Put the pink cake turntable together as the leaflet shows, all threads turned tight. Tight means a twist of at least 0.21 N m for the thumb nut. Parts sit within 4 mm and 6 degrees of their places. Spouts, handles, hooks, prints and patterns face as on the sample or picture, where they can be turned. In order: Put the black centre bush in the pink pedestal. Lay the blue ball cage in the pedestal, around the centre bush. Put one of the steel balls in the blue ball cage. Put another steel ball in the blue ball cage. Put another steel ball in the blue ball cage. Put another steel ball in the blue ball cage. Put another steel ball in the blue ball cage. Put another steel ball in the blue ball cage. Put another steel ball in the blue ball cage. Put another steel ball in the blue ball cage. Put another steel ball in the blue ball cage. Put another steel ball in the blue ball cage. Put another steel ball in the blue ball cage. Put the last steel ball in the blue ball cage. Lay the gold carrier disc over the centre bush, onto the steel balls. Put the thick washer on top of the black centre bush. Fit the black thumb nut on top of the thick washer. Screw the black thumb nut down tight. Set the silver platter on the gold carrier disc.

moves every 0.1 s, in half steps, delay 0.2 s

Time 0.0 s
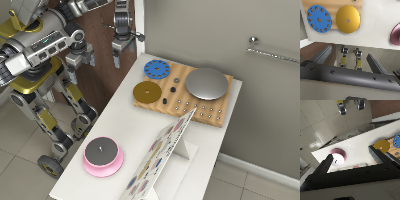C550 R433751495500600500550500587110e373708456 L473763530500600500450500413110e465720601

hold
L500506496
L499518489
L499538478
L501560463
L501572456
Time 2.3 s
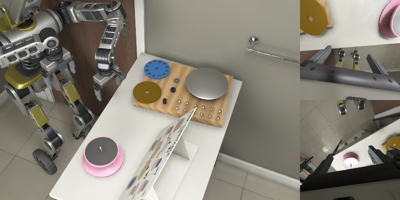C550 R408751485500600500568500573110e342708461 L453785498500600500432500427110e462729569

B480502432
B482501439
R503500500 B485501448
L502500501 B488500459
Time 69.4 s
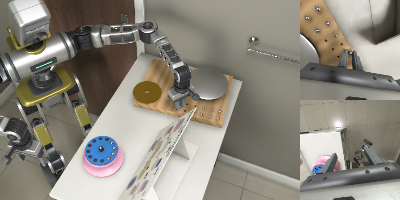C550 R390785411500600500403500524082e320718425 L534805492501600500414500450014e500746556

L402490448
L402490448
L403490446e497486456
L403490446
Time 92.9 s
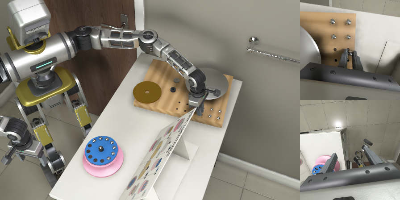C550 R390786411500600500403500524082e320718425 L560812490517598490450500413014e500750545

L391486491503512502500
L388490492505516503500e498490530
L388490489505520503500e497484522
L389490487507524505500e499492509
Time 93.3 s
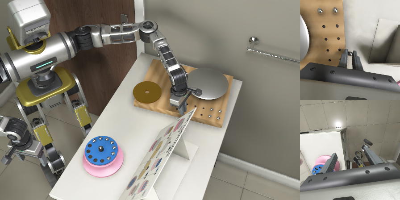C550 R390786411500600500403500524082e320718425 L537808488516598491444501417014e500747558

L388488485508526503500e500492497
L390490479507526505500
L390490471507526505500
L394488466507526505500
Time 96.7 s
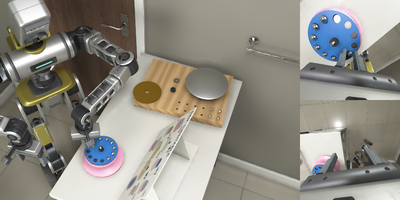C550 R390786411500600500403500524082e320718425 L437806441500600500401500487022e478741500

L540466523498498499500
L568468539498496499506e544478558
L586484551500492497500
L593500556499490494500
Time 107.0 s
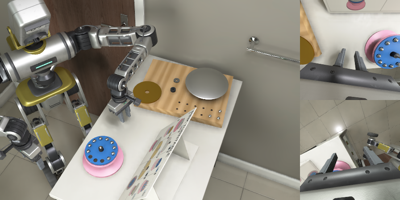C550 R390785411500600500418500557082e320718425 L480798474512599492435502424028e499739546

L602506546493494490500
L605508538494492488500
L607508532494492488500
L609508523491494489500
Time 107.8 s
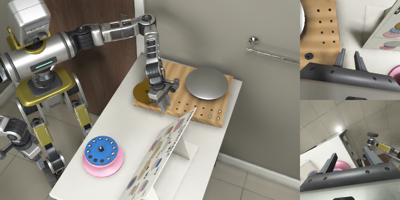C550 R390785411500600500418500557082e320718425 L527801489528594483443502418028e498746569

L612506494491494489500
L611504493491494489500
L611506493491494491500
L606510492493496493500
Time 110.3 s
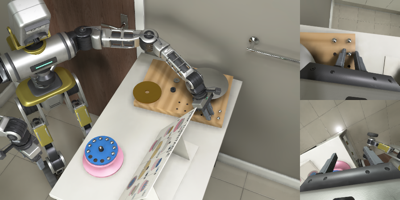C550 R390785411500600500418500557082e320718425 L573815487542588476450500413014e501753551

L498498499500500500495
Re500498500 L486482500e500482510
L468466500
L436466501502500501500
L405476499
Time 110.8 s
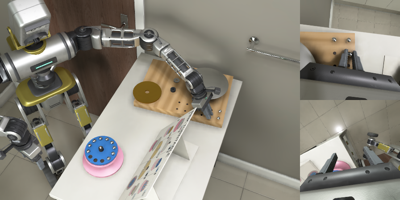C550 R390785411500600500418500558082e320718425 L572814487542588476450500413014e501751552

L391482499502500504500
L388486499503500507500
L388488499504500508500
L388488499505500511500
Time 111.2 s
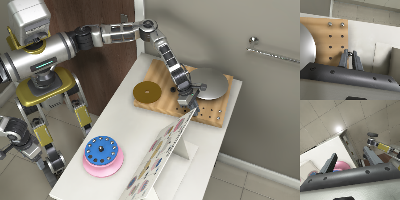C550 R390785411500600500418500557082e320718425 L553808487541588477450500413014e500748564

L387488496506500512500e498486503
L387488491508500513500e501486491
L388488485508500513500e503488478
L389488477508500513500
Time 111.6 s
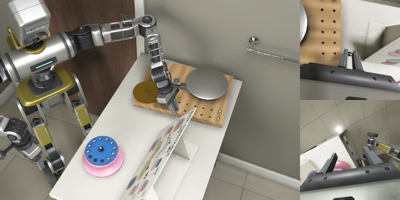C550 R390785411500600500418500557082e320718425 L529805486535591479450500413014e499746568

L390486471508500513500
L393486464506500512500
L398488454506500512500
L400488447508500513500e498480413
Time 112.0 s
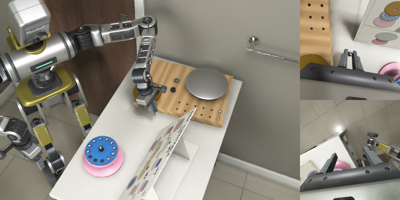C550 R390785411500600500418500557082e320718425 L501802481526596485450500413014e500743558

L405486440506500512500e491476408
L410484436506500512500e484480405
L415486430505500513500e476486402
L419488423505500513500e469492402
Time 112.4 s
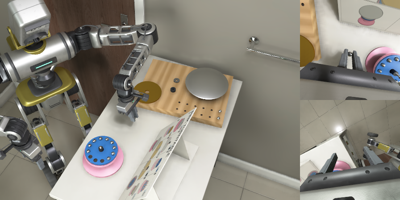C550 R390785411500600500418500557082e320718425 L480799469517598491450501413014e498738537

L425486420505502511500e461492403
L427486419505502511500e452494405
L426488418505500511500e448498411
L426490418505500511500e439502413
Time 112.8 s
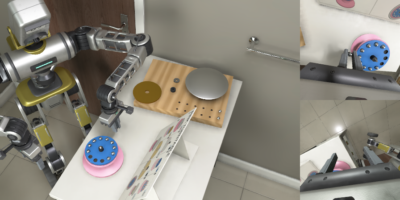C550 R390786411500600500418500557082e320718425 L464796454510599495450500413014e492737521

L429500418504500508500
L432510423503500507500
L452528444
L474538467499500502500
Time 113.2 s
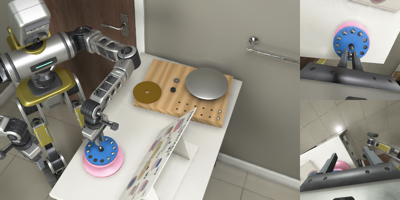C550 R390785411500600500418500557082e320718425 L448794436502600500450501413014e479737501

L490526486
L498508496
hold
hold
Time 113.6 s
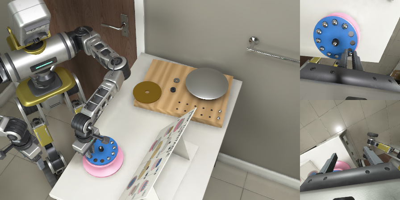C550 R390785411500600500418500557082e320718425 L440800427500600500450500413014e470742493

hold
hold
L500510500
L500520500
L500524500
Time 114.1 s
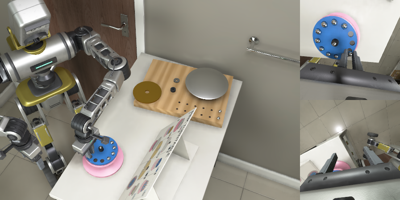C550 R390785411500600500418500557082e320718425 L440800427500600500450500413014e470742493

L502520501
L500516500
L500510500500500500510
L500504500500500500508
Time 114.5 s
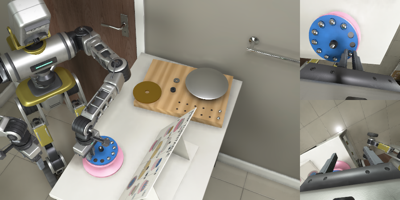C550 R390785411500600500418500557082e320718425 L441805428500600500450500413014e471745493

hold
L500498500
L500496500
L502480501
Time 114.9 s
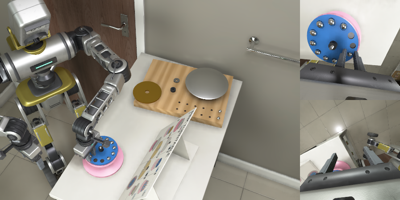C550 R390785411500600500418500557082e320718425 L441806427500600500450500413022e471745493

L507462507e505474506
L527446524501504498500e523464523
L552438541500510497506e543464543
L572454558501520496500e556472559
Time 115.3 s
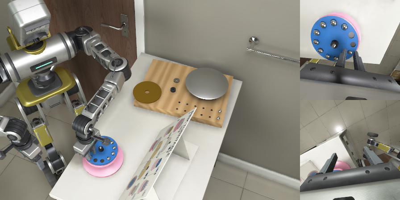C550 R390785411500600500418500557082e320718425 L442800429500600500450500413022e473740495

L582478568503530492500e559484569
L587496571503540490500e557494572
L590504571504548488500e551500573
L590510571506554485500e544502573
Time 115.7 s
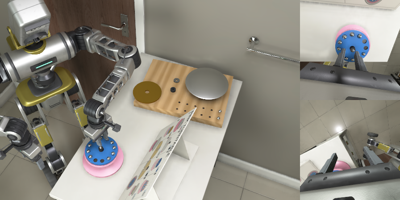C550 R390785411500600500418500557082e320718425 L455792440504600500438502421028e483736506

L589514568509558484500e538504574
L591514565510562483500e532506572
L594514561512562484500e526504570
L597514557514560483500
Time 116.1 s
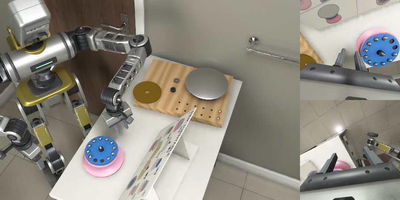C550 R390785411500600500418500557082e320718425 L475794455514599500413513452028e493737523

L600514553517560483500
L602514550519560484500
L604514547519560484500
L605512542520560482500e505502548
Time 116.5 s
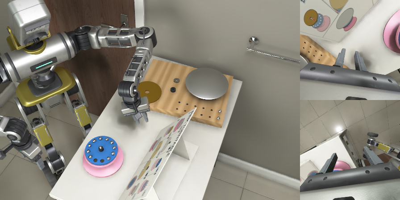C550 R390785411500600500418500557082e320718425 L497797468527596500404527498028e498738538

L604512540523558482500
L607510536525558481500
L608514535527556482500
L609512533529556484500
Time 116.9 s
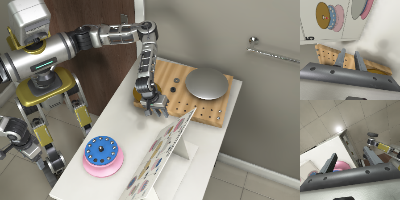C550 R390785411500600500418500557082e320718425 L523800479541591500420535549028e500741551

L607512532532556483500
L608512530532554483500e501506506
L608512527532552483500e500502500
L610510524532548483500e500504490
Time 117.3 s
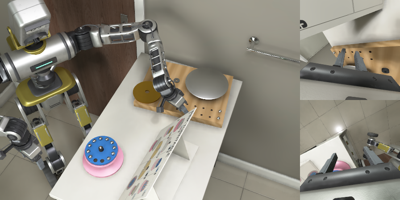C550 R390785411500600500418500557082e320718425 L544803485550586500448530580028e500743554

L609510523530544485500
L607512522525536489500
L601512520521528491500
L578508514515518493500
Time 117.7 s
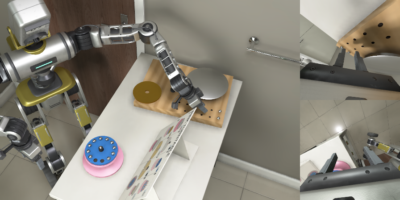C550 R390785411500600500418500557082e320718425 L568805492560580500484512598028e500744552

L551506507508510496500
L524502500502506497500
hold
hold
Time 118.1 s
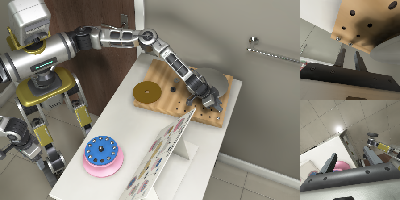C550 R390785411500600500418500557082e320718425 L586807496564577501499500600028e500749544

hold
hold
L501512498
L502524497
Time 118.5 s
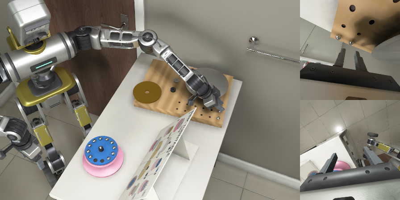C550 R390785411500600500418500557082e320718425 L587808495565576500500500600028e500749544

L503532495
L503530495
L500522497
L500512500
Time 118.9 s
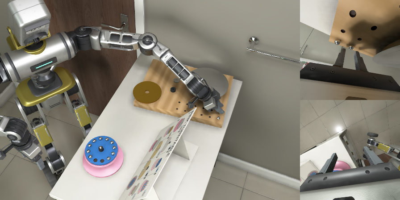C550 R390785411500600500418500557082e320718425 L587813495565576500500500600028e500751542

hold
hold
hold
L498500499500500500483
hold
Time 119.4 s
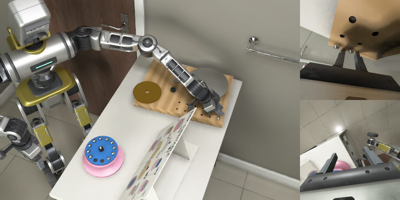C550 R390785411500600500418500557082e320718425 L587815495565576500500500600028e500753540

hold
hold
L496490499
L486474500500500500495
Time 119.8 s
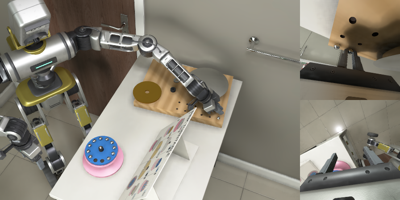C550 R390785411500600500418500557082e320718425 L587815494565576500500500600015e500753541

L462468498e505466535
L430474495500500503500e502460553
L407480493499500504500e501468557
L397486493500498507500
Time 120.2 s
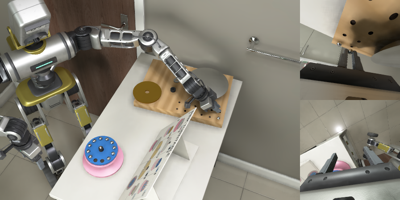C550 R390785411500600500418500557082e320718425 L581810494565576500500500600014e500749545

L390488493500498510500
L387488491501500513500
L387488491501500516500
L387490491500500517500
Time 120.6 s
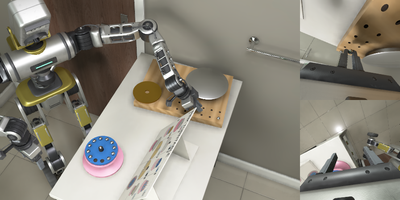C550 R390785411500600500418500557082e320718425 L555806492559580500500500600014e500743558

L387490486500500517500e498486506
L386490481502500518500e499482487
L386490474502500518500e500484476
L389490466500500517500e500486466
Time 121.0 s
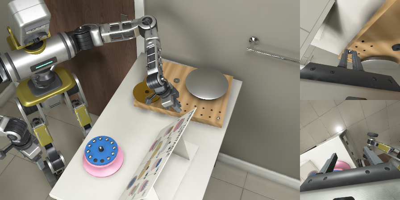C550 R390785411500600500418500557082e320718425 L530804489549587500500500600014e500741560

L393490461500500517500e500484456
L395488455501500520500e498484444
L398488447501500520500e495484435
L402488441500500517500e490486427
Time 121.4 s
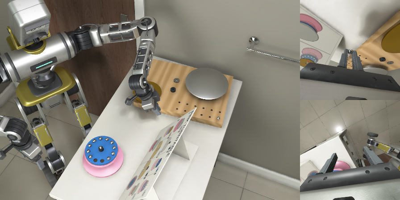C550 R390785411500600500418500557082e320718425 L509801482540592500500500600014e500738554

L407488437500500517500e485486424
L412488430500500517500e481488420
L416486425500500517500e475488418
L419486421500500517500
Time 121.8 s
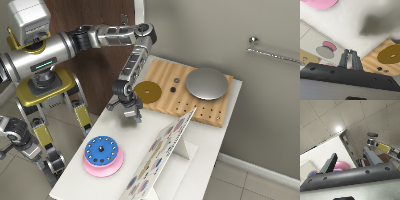C550 R390785411500600500418500557082e320718425 L488799469527596500500500600014e497735538

L423488418498500516500
L425488415498500516500
L428488415498500516500
L428488415498500516500e447504423
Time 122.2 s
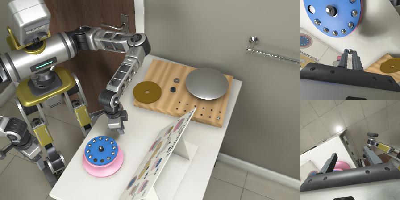C550 R390785411500600500418500557082e320718425 L470796451515599501500500600014e491734519

L427496416498500513500e440506426
L429506418497500510500e433514425
L440520428500500507500
L464532455499500504500
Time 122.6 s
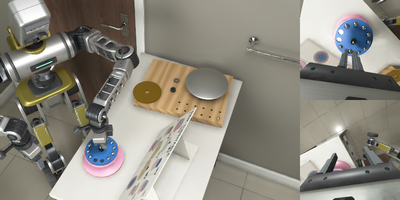C550 R390785411500600500418500557082e320718425 L454794432503600500500500600014e479735502

L485532480498500503500
L499518494
hold
L500500500
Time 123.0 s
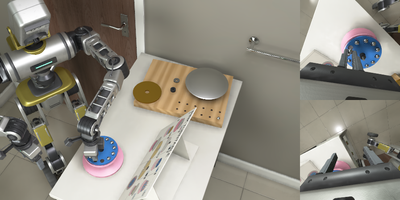C550 R390785411500600500418500557082e320718425 L447800424500600500500500600014e469740492

hold
hold
L502510501
L502520501
L500524500
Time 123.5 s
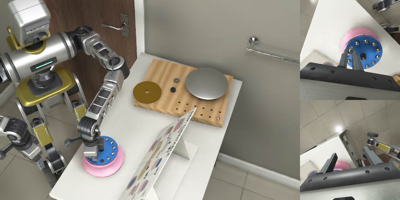C550 R390785411500600500418500557082e320718425 L446800424500600500500500600014e469741492

L500520500
L500514500
L500508500500500500510
L500504500500500500508
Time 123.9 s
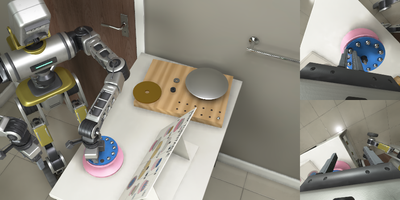C550 R390785411500600500418500557082e320718425 L447805424500600500500500600014e469743492

hold
hold
L500498500
L500486500
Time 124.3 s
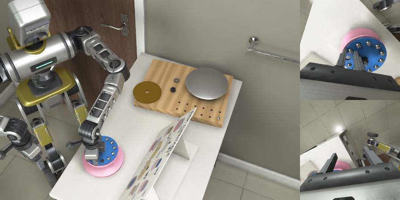C550 R390785411500600500418500557082e320718425 L447806424500600500500500600022e469744492

L503470502
L512450518e516468516
L523440536e533460533
L539460562e556468556
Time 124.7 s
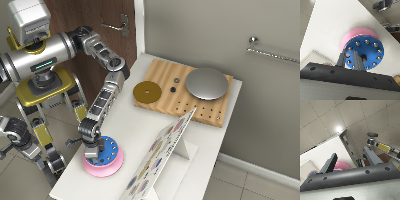C550 R390785411500600500418500557082e320718425 L447801424500600500500500600022e470742492

L552490583500502497506
L559504593499502494500
L561508594500502493500
L561508594500504490500
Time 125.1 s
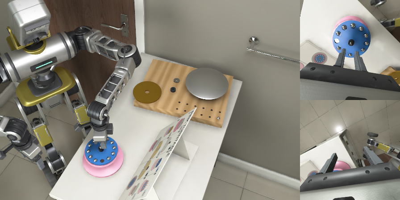C550 R390785411500600500418500557082e320718425 L458795442502600498501502600028e485735509

L563508594499506487500e545492593
L565508592498506486500
L567508589497506483500
L572508585497506483500
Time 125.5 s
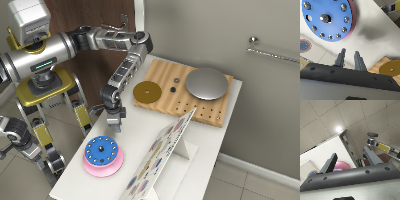C550 R390785411500600500418500557082e320718425 L470796460510599497504503600028e493735524

L578508580499506484500
L587508571499506484500e509512595
L593508563500506483500
L598508555498506482500
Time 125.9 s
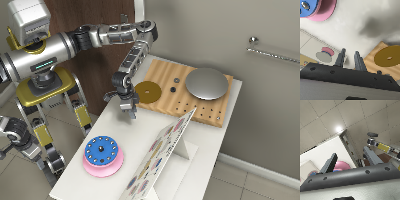C550 R390785411500600500418500557082e320718425 L489798480523597493510505599028e499738552

L604510544497506483500
L607508532499504484500
L611506523500504483500
L612506511498506482500
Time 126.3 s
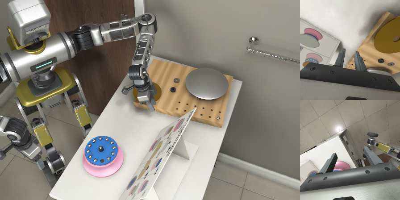C550 R390785411500600500418500557082e320718425 L509800489533594491514505599028e499742565

L614506502498506482500e499502504
L615506493498506482500e503498485
L614504485497506483500e505498476
L612506481497506483500e506498467
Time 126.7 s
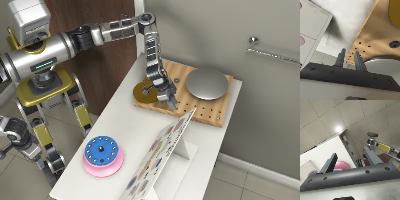C550 R390785411500600500418500557082e320718425 L537801491546588488519503598028e499744568

L612504481498504482500
L612504481498504482500
L612506481499504484500
L604510481498504489500
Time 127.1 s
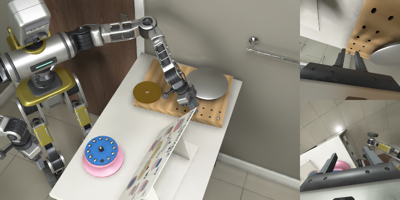C550 R390785411500600500418500557082e320718425 L559803488555582486523501597028e500744562

L592514481497504490500
L564516486499502492500
L534518490499500494500
L513512492
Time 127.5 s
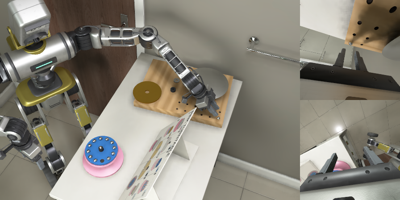C550 R390785411500600500418500557082e320718425 L582806486561577484526499597028e500748547

hold
hold
hold
hold
